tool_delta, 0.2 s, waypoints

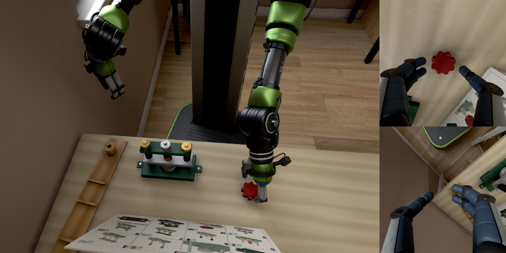R -263 614 603, 1 100 0, 73 -1 -69, 34, tips 0 -26 145, 12 25 146, -12 25 146. L 171 752 334, 0 100 0, 18 0 -98, 64, tips 0 41 145, 12 -40 147, -12 -40 147. Base. Camera 1542, -2 80 59, 100 2 0

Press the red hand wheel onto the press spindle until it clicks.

R503452501501500507501t500500500i500500500m500500500 L500500500500500500501t500500500i500500500m500499500 B500500500
